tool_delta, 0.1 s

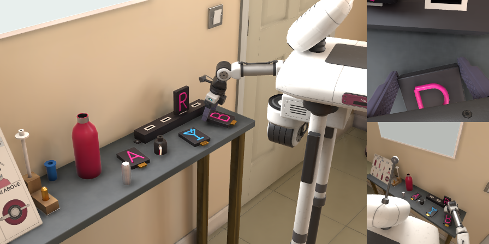R 104 982 1883, -25 96 15, 45 -2 89, 81. Base. Camera 1015, 0 48 88, 100 1 0

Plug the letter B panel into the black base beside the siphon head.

R526466475495525504490 B500500500
